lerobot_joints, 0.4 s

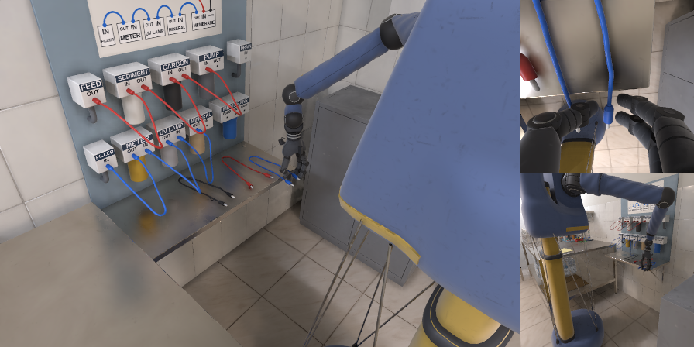R joints 74 42 -115 91 -60 -5 -127, 659 -316 761, -15 2 -99, -9 -100 0, 27, tips 0 -25 177, 15 24 178, -15 24 178. Torso joints 896. Base. Camera -124 678 1644, 58 -58 -57, -69 -73 4
{"j1.pos": 74.2, "j2.pos": 42.3, "j3.pos": -114.7, "j4.pos": 90.5, "j5.pos": -59.7, "j6.pos": -5.4, "j7.pos": -127.0, "grip.pos": 17, "thumb_x.pos": 0.0, "thumb_y.pos": -25.2, "thumb_z.pos": 176.5, "index_x.pos": 15.2, "index_y.pos": 23.8, "index_z.pos": 178.1, "middle_x.pos": -15.2, "middle_y.pos": 24.0, "middle_z.pos": 178.0, "t1.pos": 895.8, "forward.pos": 0.0, "left.pos": 0.0, "turn_left.pos": 0.0}

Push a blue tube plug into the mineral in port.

{"j1.pos": 74.9, "j2.pos": 42.7, "j3.pos": -114.8, "j4.pos": 91.3, "j5.pos": -60.2, "j6.pos": -5.4, "j7.pos": -127.9, "grip.pos": 18, "thumb_x.pos": 0.0, "thumb_y.pos": -25.2, "thumb_z.pos": 177.2, "index_x.pos": 15.2, "index_y.pos": 23.7, "index_z.pos": 178.3, "middle_x.pos": -15.2, "middle_y.pos": 24.4, "middle_z.pos": 178.7, "t1.pos": 895.7, "forward.pos": 0.0, "left.pos": 0.0, "turn_left.pos": 0.0}
